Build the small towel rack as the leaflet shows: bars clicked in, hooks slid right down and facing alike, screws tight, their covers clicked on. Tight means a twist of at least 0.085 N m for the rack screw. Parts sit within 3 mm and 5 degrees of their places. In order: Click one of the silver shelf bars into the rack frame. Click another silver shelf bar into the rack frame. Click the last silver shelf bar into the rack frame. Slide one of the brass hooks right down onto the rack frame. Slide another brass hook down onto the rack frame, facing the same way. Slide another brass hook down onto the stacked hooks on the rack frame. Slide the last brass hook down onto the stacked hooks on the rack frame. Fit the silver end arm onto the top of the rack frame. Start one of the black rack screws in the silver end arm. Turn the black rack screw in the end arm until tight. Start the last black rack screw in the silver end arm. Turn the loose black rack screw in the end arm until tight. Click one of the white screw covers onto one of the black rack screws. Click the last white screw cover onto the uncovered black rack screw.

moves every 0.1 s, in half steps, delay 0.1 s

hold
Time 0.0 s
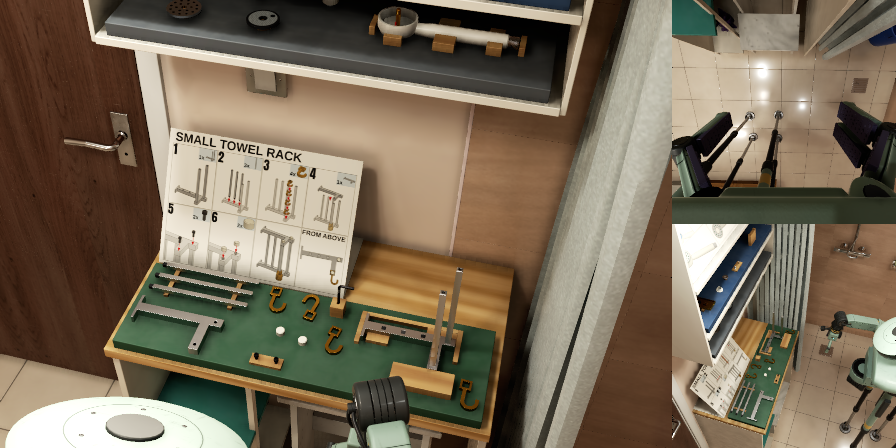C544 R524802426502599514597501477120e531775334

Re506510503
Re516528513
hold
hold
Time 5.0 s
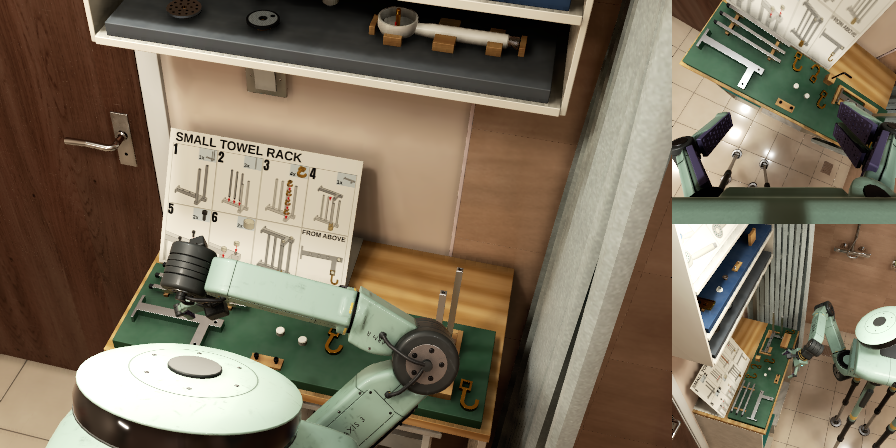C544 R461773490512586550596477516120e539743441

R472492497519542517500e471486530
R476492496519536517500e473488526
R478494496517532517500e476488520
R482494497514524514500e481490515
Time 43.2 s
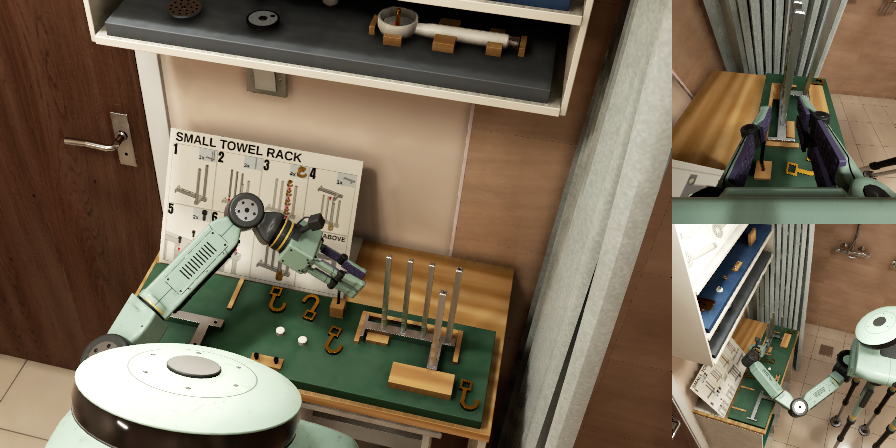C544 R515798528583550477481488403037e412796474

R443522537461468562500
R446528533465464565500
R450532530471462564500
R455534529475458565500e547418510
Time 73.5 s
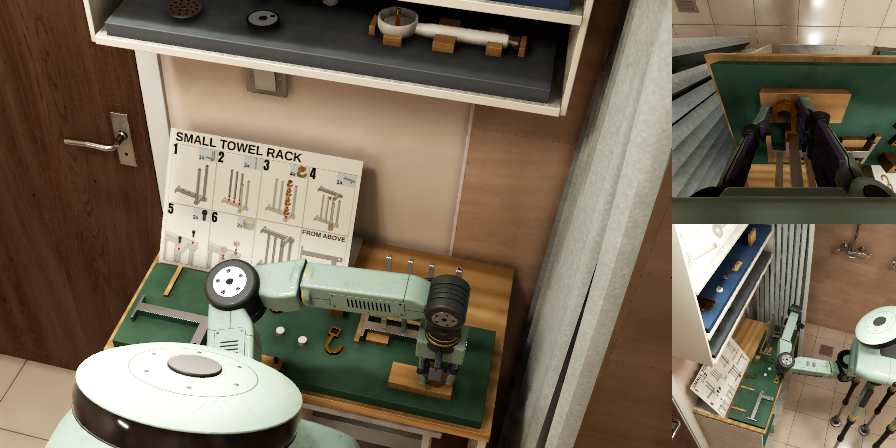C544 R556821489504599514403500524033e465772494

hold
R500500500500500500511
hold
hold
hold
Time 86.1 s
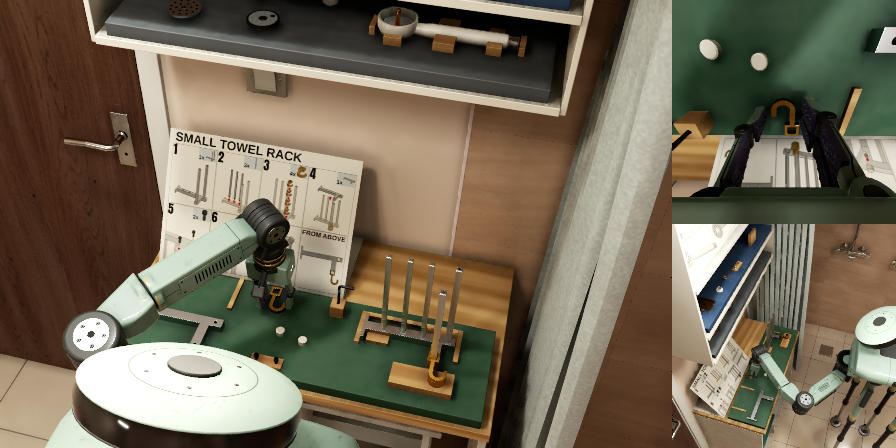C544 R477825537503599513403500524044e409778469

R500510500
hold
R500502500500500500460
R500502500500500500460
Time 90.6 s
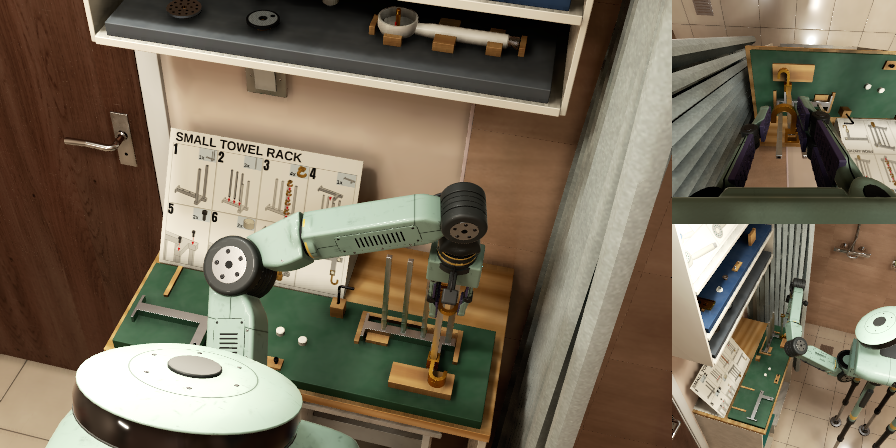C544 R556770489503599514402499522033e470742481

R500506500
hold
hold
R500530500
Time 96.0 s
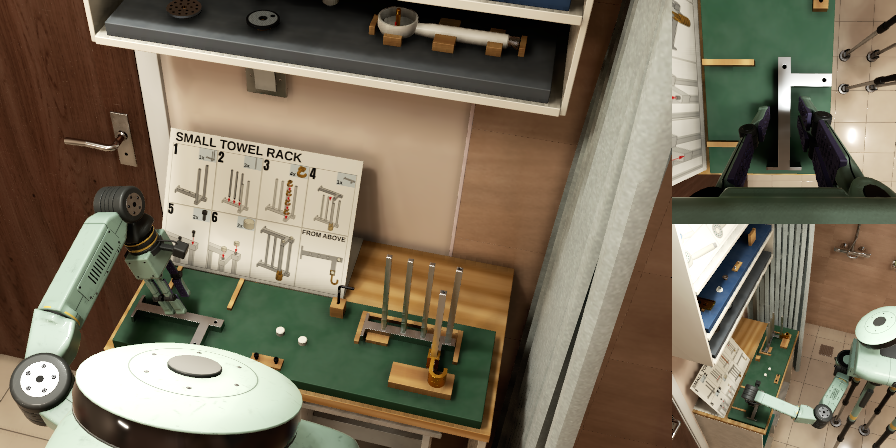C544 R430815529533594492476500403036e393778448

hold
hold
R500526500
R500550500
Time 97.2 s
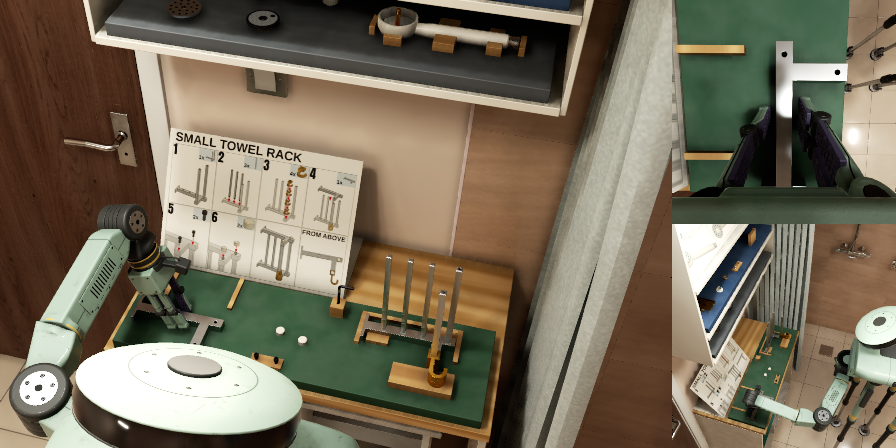C544 R430826529533594492476500403032e392784447

hold
hold
hold
hold
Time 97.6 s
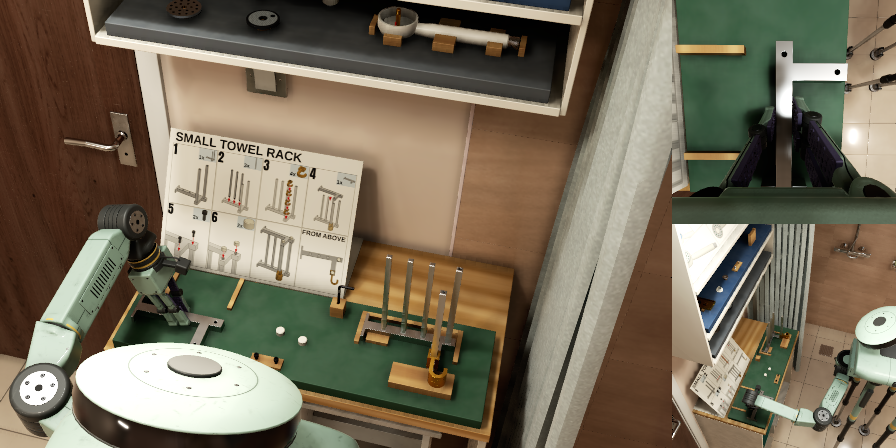C544 R430826529533594492476500403020e392784447

hold
hold
hold
R502472500
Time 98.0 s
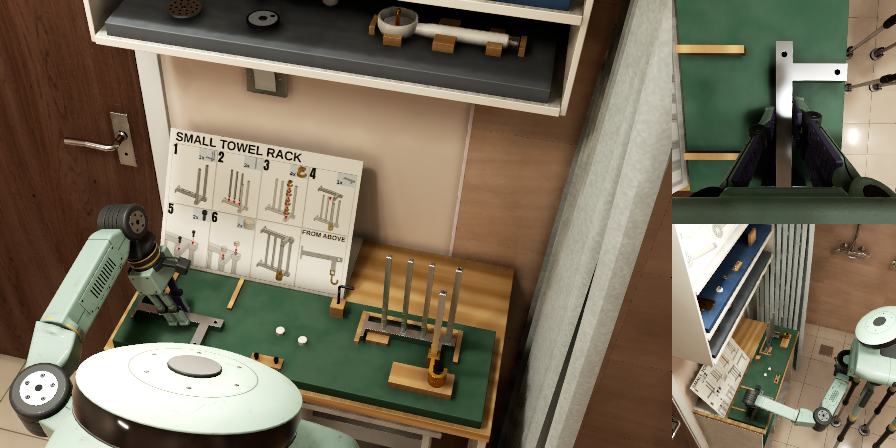C544 R430826529533594492476500403020e392784447

R508444499
R540426492
R573426486
R603428481
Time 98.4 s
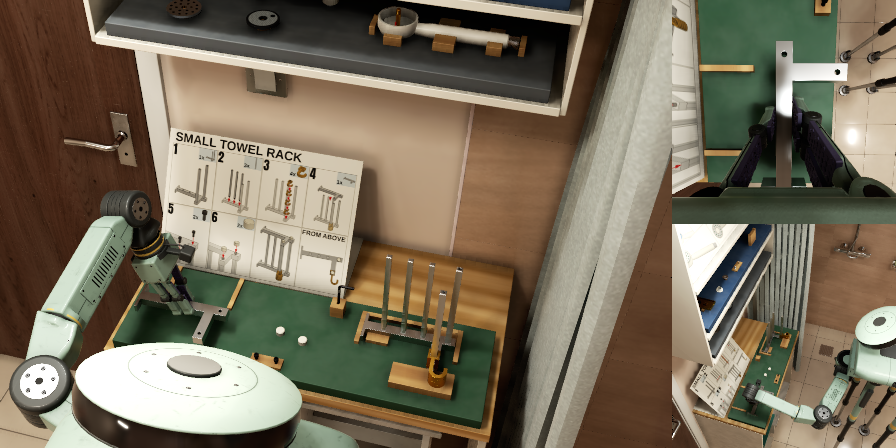C544 R435815528533594492476500403020e393779448

R613430478
R617430479
R617430479e534448528
R619430479
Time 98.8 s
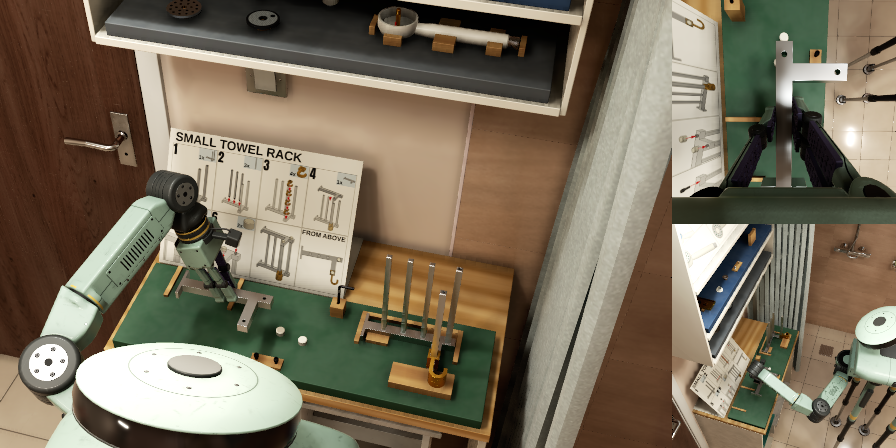C544 R458801524533594492476500403020e397771452

R623430482
R618432483
R620430484
R622430484e566468552
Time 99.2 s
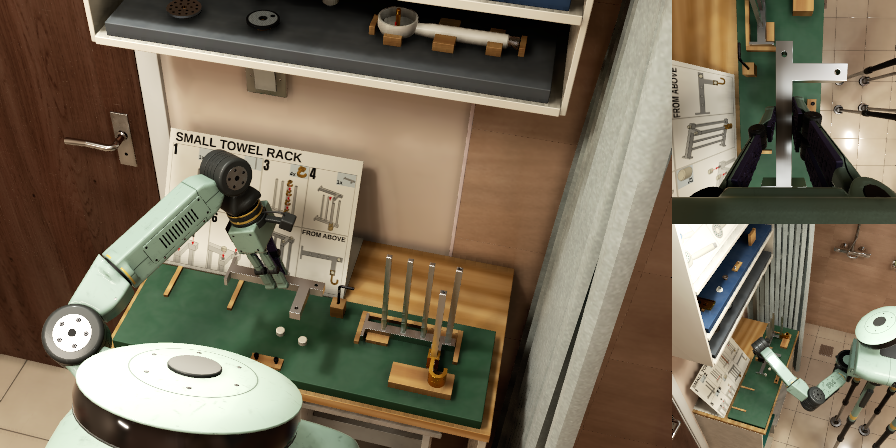C544 R480789521533594492476500403020e407760459

R622434484e572476555
R624436484e580478556
R621442482e584482555
R623452478e585482547
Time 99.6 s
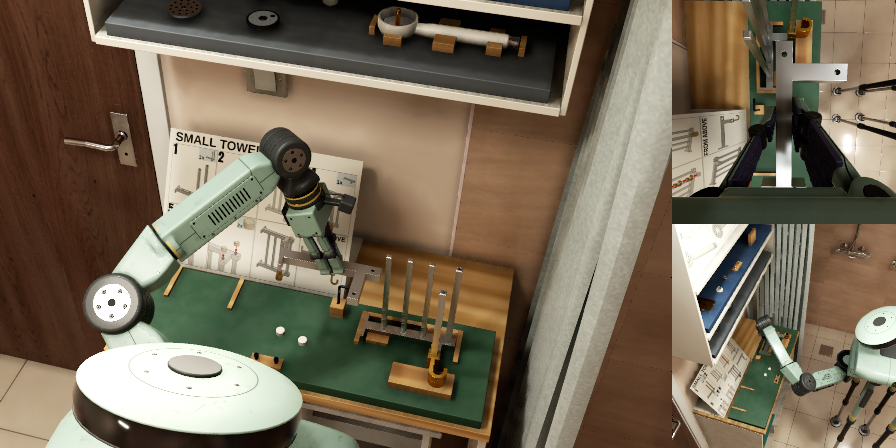C544 R506775518533594492476500403020e422753470

R626464476e591494548
R624476476e592496542
R617486477e591502538
R594498483e574510531
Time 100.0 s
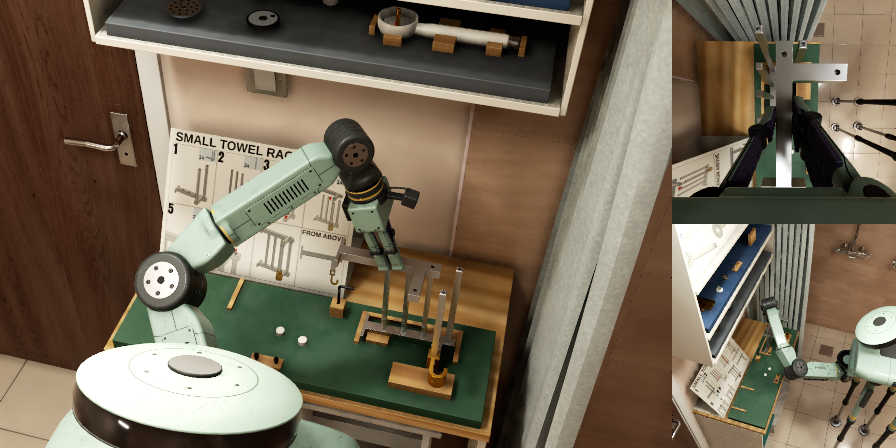C544 R535766512533594492476500403020e441751480

R562508492e549516522
R531510499e522510512
R512504500
R502500498
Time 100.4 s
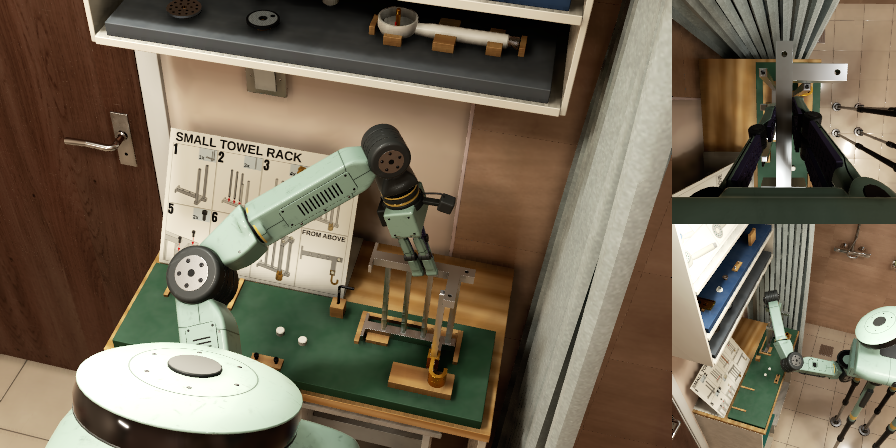C544 R547768511533594492476500403020e453753485

hold
hold
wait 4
R496500512
R494500521
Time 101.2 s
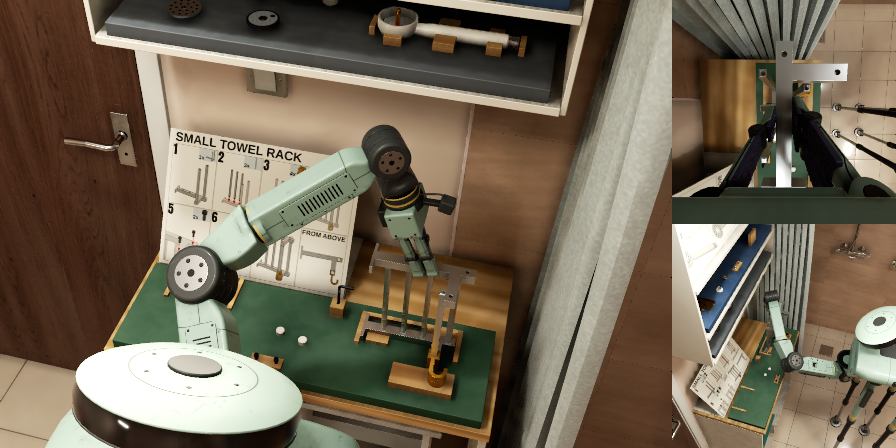C544 R547768511533594492476500403020e453753485

R493502527
R493502527
R494502525
R496502524
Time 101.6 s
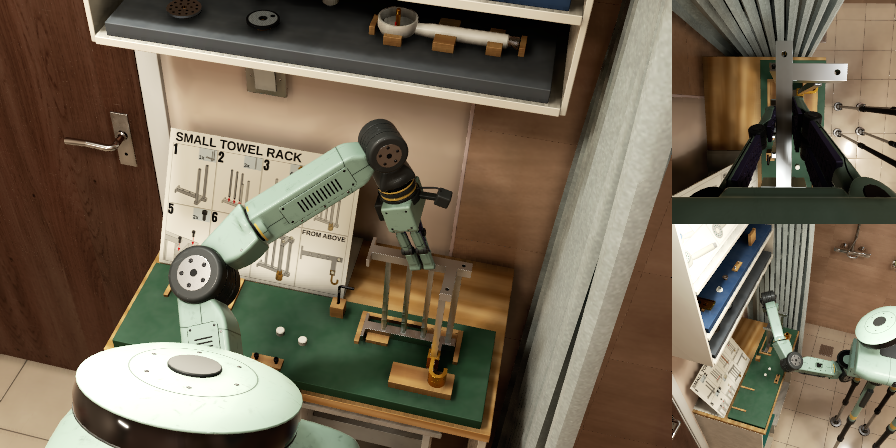C544 R546768516533594492475500403020e454754486

R497500516
hold
hold
hold
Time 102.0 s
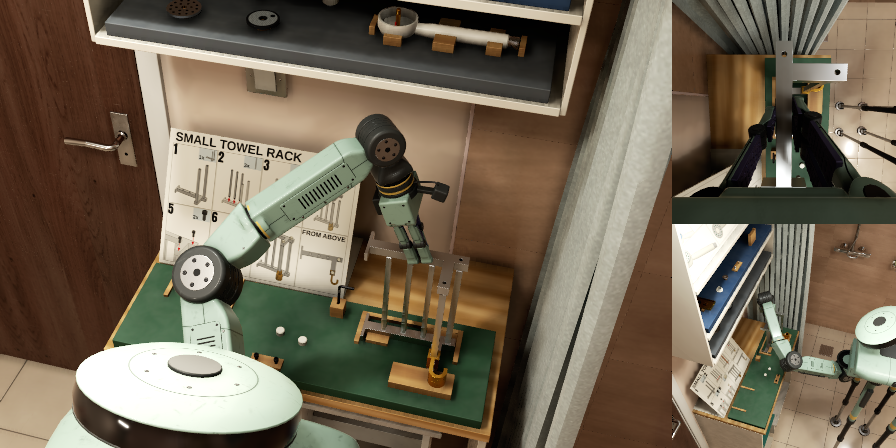C544 R545769519533594492475500403020e455754486

R500500500
R500504500498500498500
R500506500
R498508500
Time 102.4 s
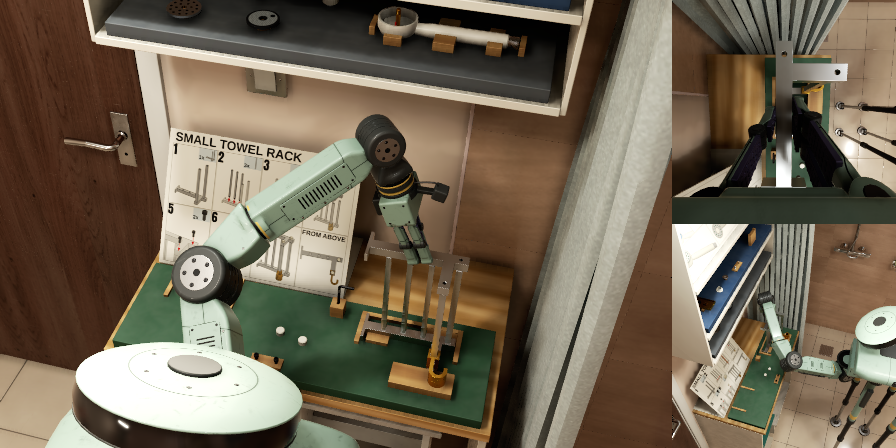C544 R545769519534594492476500403020e455754486

R500506498
R500506498
R500506500
hold
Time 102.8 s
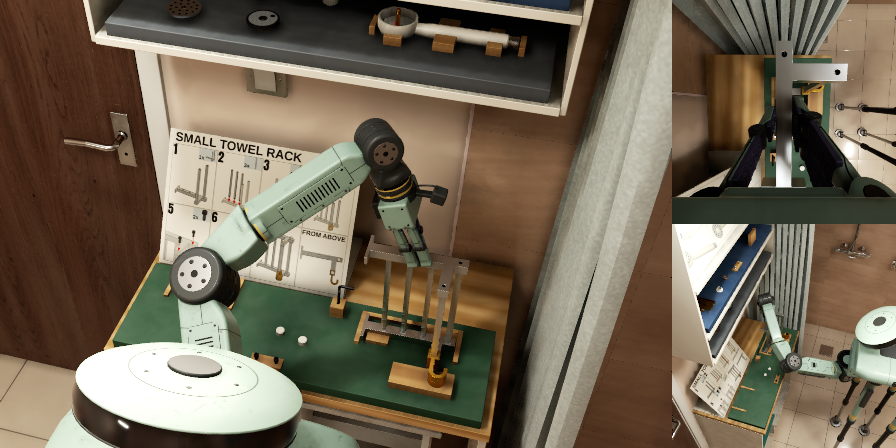C544 R545771519534594491476500403020e454756487

R500504500
hold
R500502500
hold
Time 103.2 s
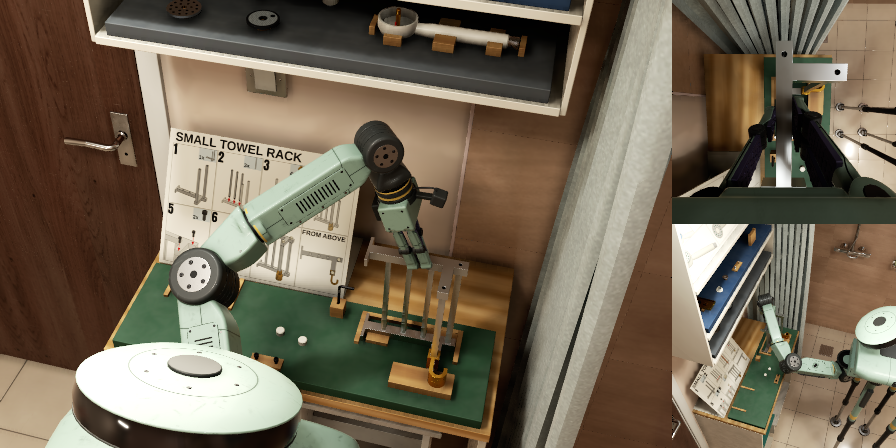C544 R546772519534594491476500403020e454756487

hold
R500500500500500500516
hold
hold
hold
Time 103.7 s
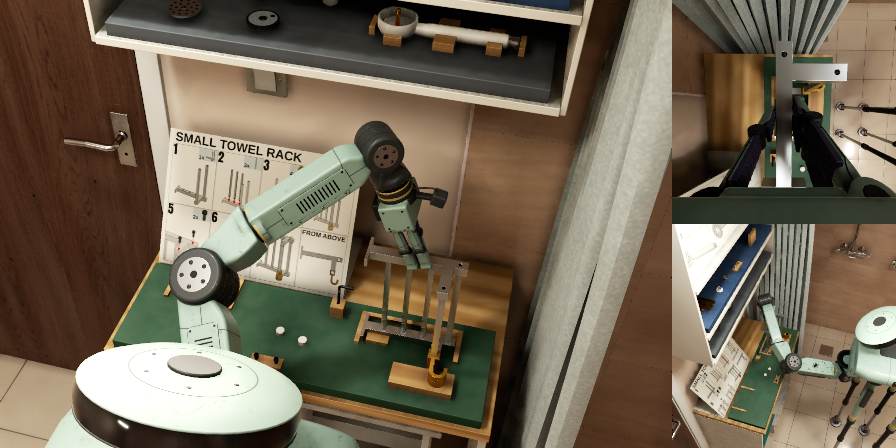C544 R545772519534594491476500403024e454756487

hold
hold
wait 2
R488476498502496500486
R473454493506490499500
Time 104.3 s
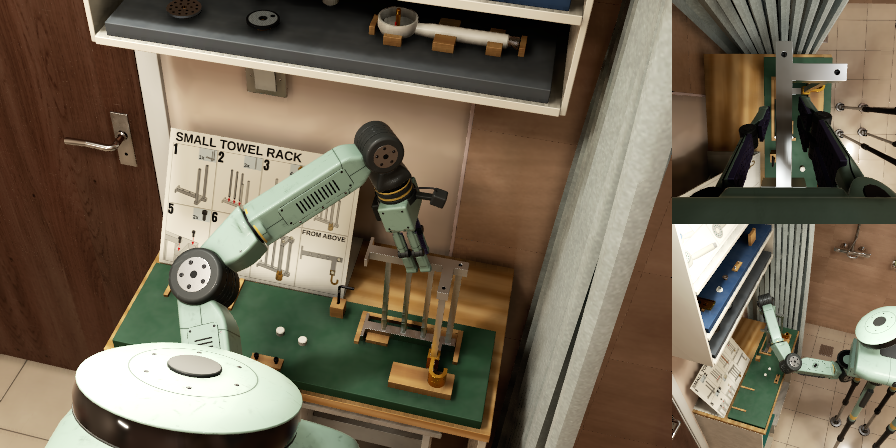C544 R545772519534594491476500403036e454756487

R440450472519472497500e423474463
R413470453529454495500e378492451
R399488449530444493500e365500437
R401506451521440493500e382512440
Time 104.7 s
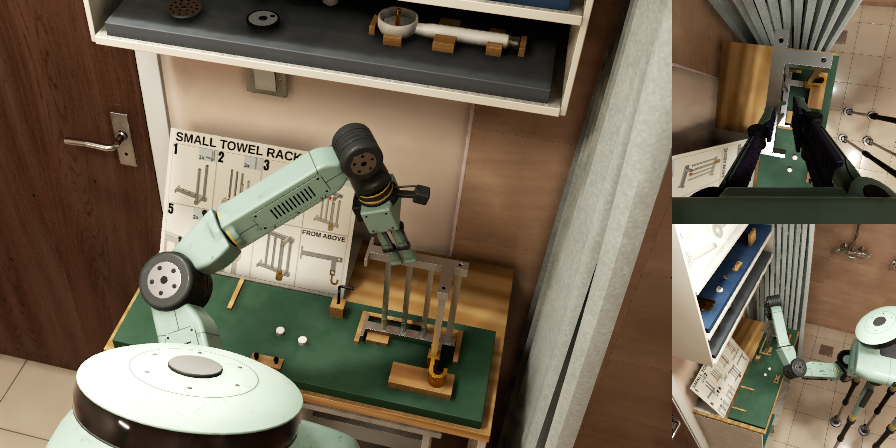C544 R534764514536593509494512401022e439752480

R407534460507436497500e409524452
R414558471494436499500
R416582480486432502500
R418594482481430505500
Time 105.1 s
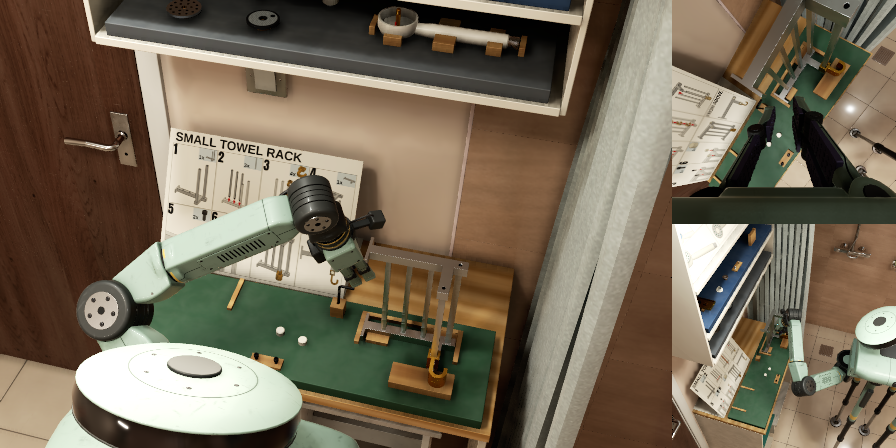C544 R515770505529590532538520410022e419756469

R423594485479432507500
R423596485477432504500
R423598487473432502500
R425598487468432499500
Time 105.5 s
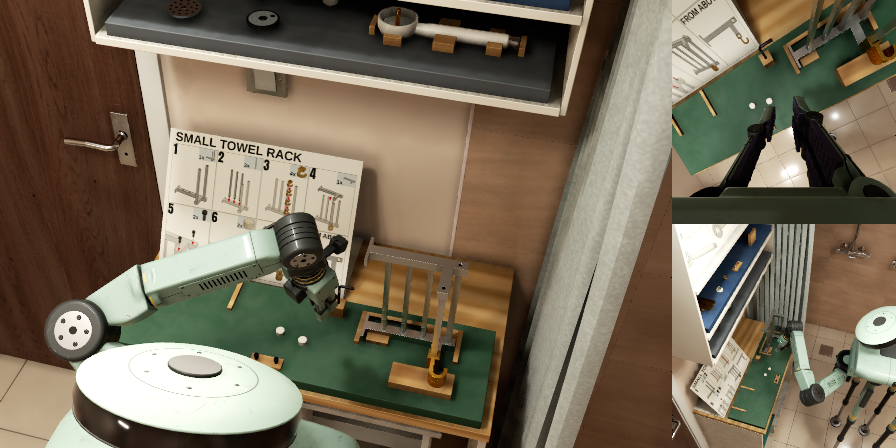C544 R498789502511595530577511437022e409756459

R429598490464432500500
R434592493464438500500
R450586498471452501500
R469574505483470503500
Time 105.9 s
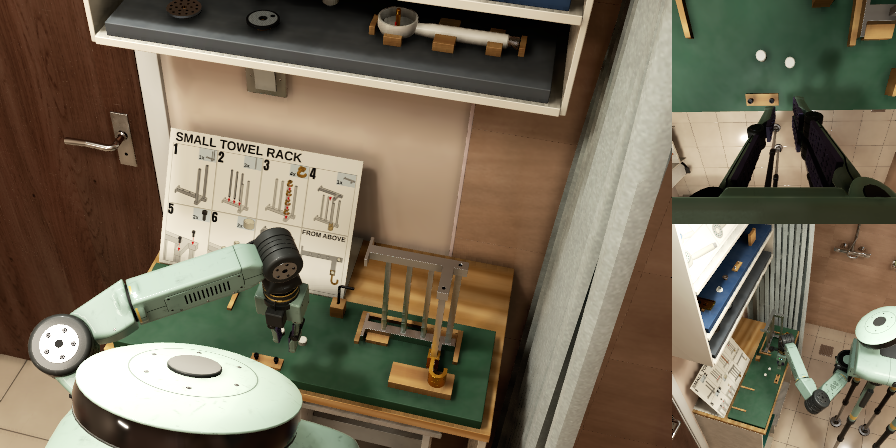C544 R483810500502600508598500479022e403760454

R487548506491486503500
R497518504
hold
hold
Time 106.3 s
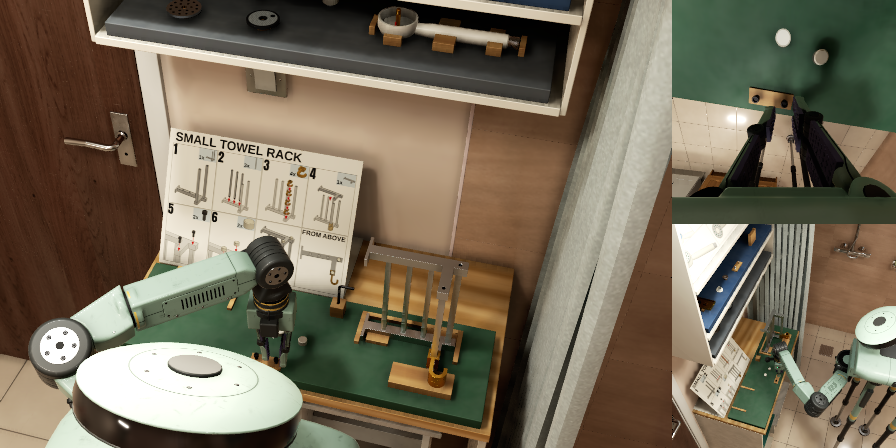C544 R479820501500600500600500493022e402764454

hold
hold
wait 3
R500518498
R500532498
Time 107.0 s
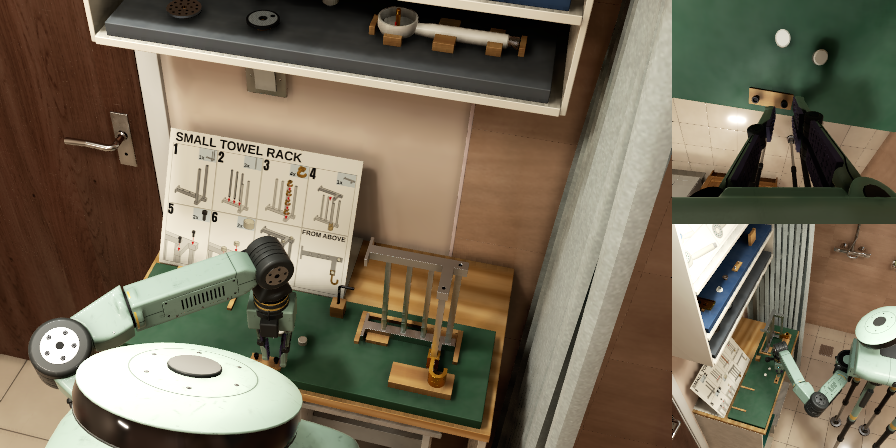C544 R479821501500600500600500492022e402764454

R500528500
R500514500
hold
R500500500500498500478
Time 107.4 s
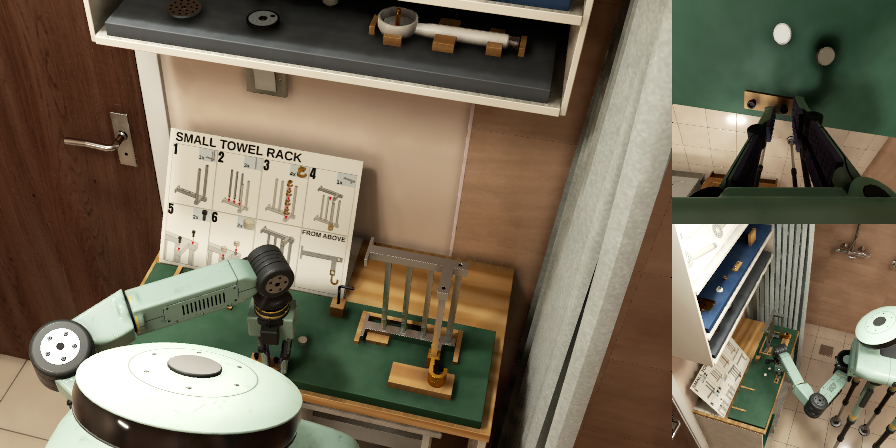C544 R479825500500600500600500492022e401766455

hold
hold
hold
hold
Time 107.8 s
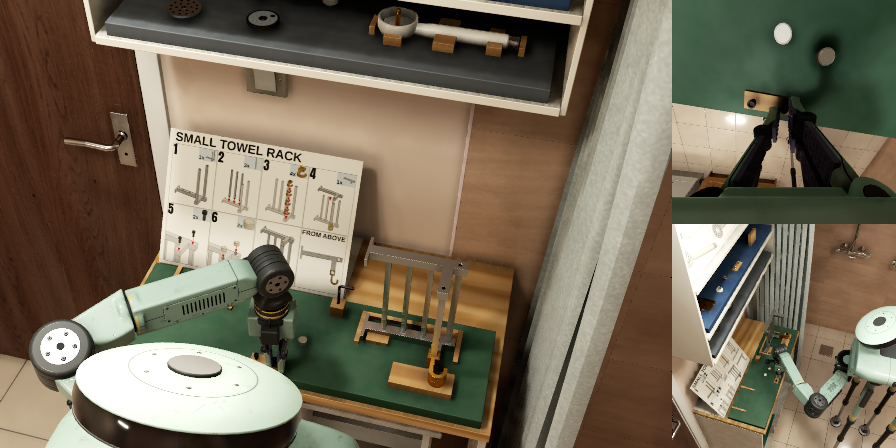C544 R479825500500600500600500493009e401765455

hold
hold
hold
hold
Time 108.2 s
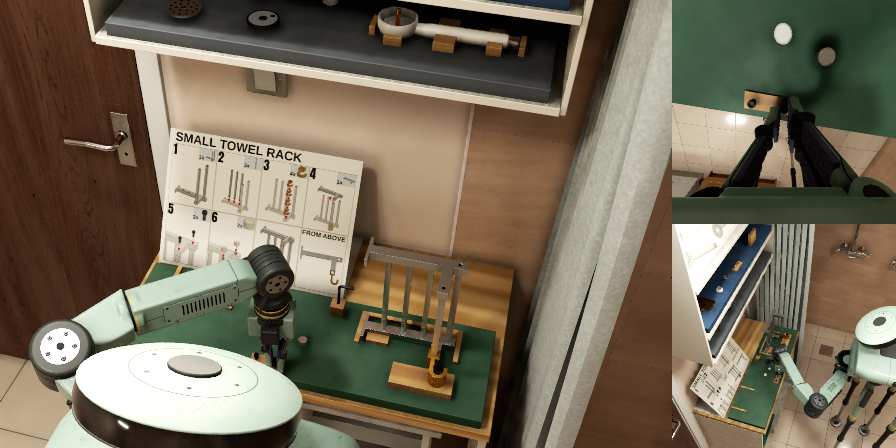C544 R479825500500600500600500493009e401765455

hold
R500490500e502502502
R502474500
R509448497500498500500
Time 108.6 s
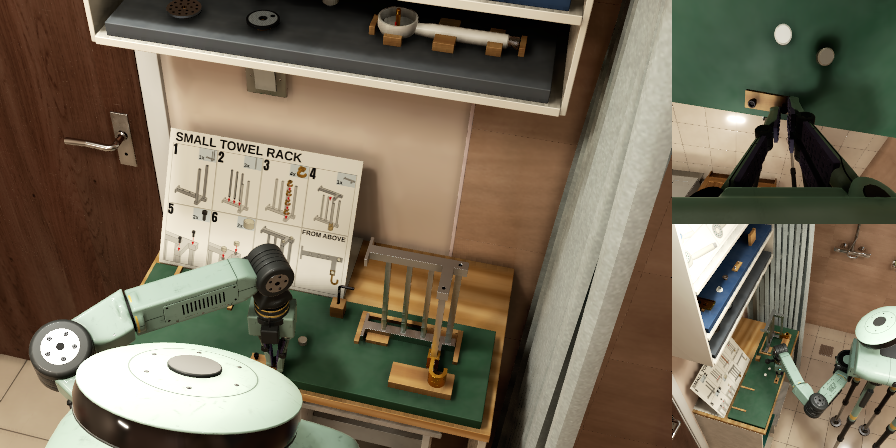C544 R479824500500600500600500493008e401766455

R521426495500492500500
R548410490502478500500e535456520
R573410486502466498500e548464539
R590410485500460498500e563464549
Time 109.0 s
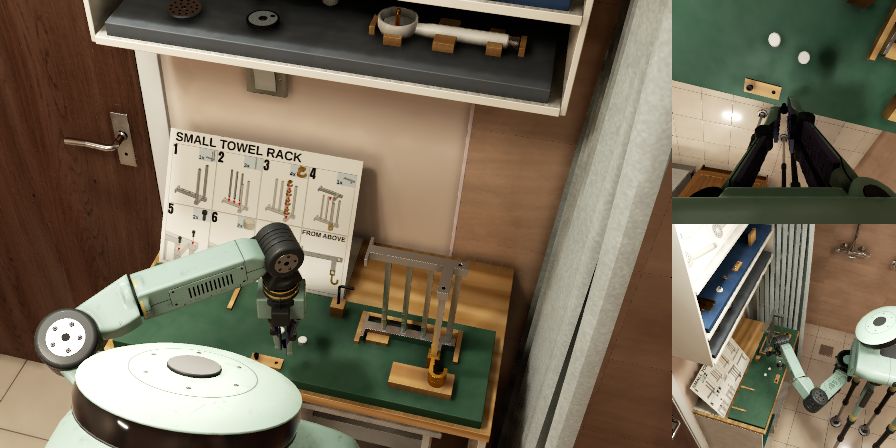C544 R486808499500600501600500504008e405759456

R593412487500458498500e570466552
R594410493501456496500e580472558
R593412501501456496500e583464546
R596410510501456496500e594466546
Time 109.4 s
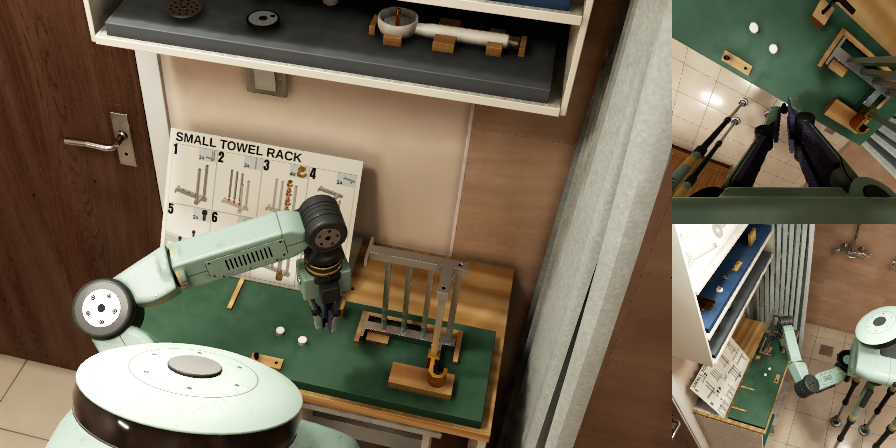C544 R505789497502600502594498534008e419752467

R595412514503456496500e599466541
R596416518503454496500e603474540
R596424520501450496500e608478534
R600440523501446496500e609480524
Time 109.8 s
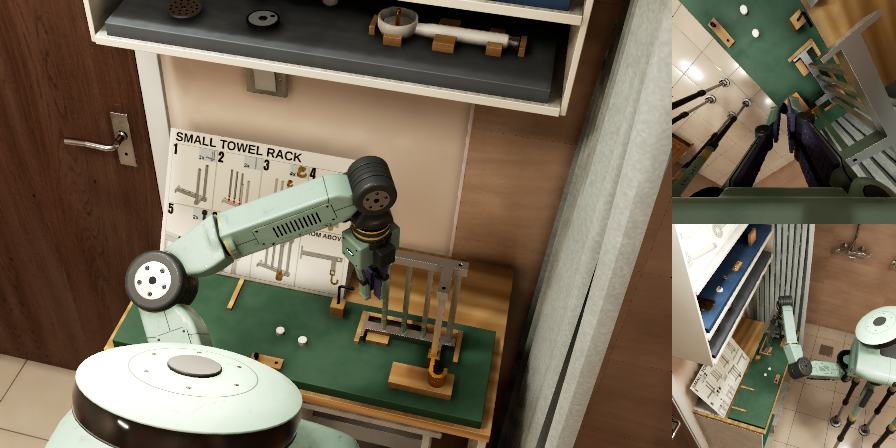C544 R523773500503600504581495558008e439745476

R605456526501442496500e611474513
R608474530501438494500e610484508
R612488535501434494500e614496509
R613500539501430494500e619504506
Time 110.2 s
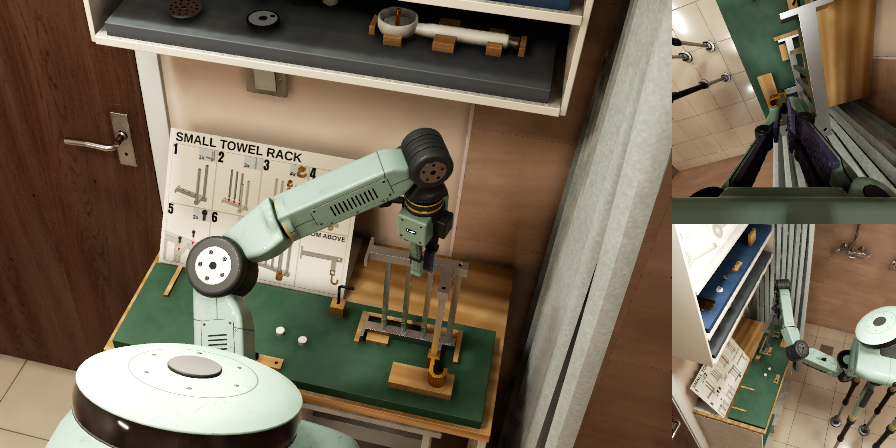C544 R547762505504600504546494589008e463740479

R607506538501434496500e616508499
R580512534496456501500
R544516526493480507500
R517514517493494507500
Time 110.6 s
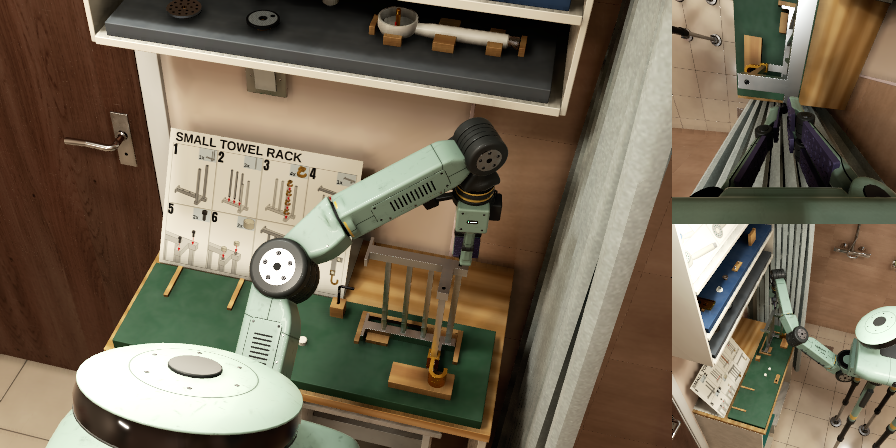C544 R566764512503600502510497599008e487742480

R505508509
hold
R500502502
hold
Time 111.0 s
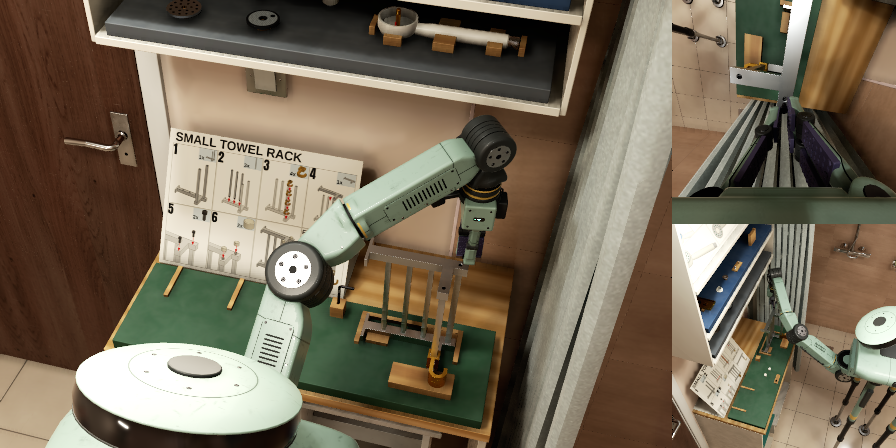C544 R567765514500600500509500600008e493744479

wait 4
R498500500
R494502501
R491504503
R491506503
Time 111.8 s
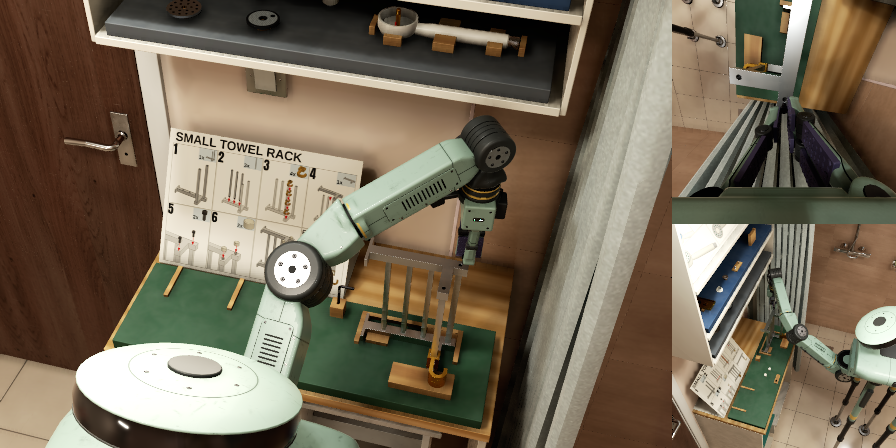C544 R566765514500600500509500600008e493744479

R496506501
R498508500
R500510500
R500512500
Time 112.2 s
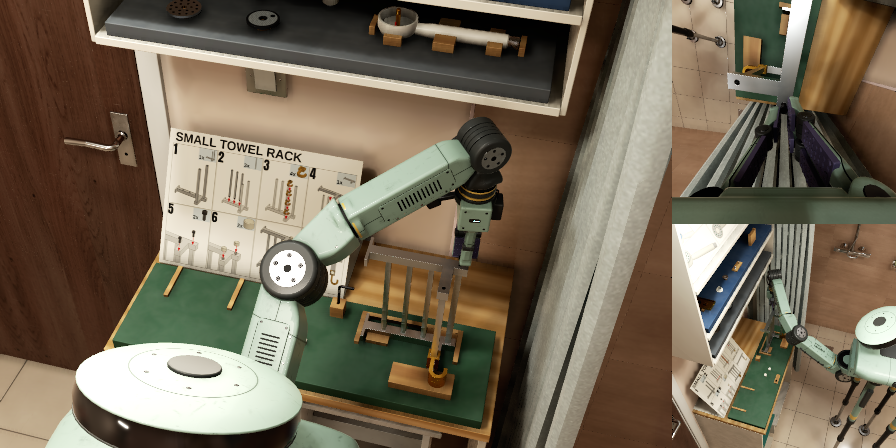C544 R565766514500600500509500600008e491744480

R500510500
R500508500
R500504500
hold
